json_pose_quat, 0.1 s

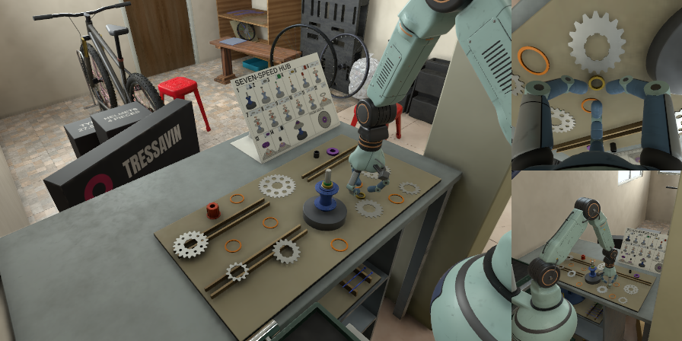R 414 -137 855, 0 0 -100, 85 53 1, 30, tips 0 -23 133, 20 12 133, -20 11 133. Base. Camera -4 570 1490, 65 -50 -58, -63 -77 -4
{"arm": {"position": [0.414, -0.137, 0.855], "rotation": [0.001, 0.484, 0.875, 0.002], "gripper": 0.030, "thumb": [0.000, -0.023, 0.133], "index": [0.020, 0.012, 0.133], "middle": [-0.020, 0.011, 0.133]}, "base": [0.000, 0.000, 0.000]}

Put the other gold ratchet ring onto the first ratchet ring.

{"arm": {"position": [0.415, -0.137, 0.853], "rotation": [0.002, 0.482, 0.876, 0.002], "thumb": [0.000, -0.022, 0.133], "index": [0.019, 0.011, 0.132], "middle": [-0.019, 0.011, 0.132]}}
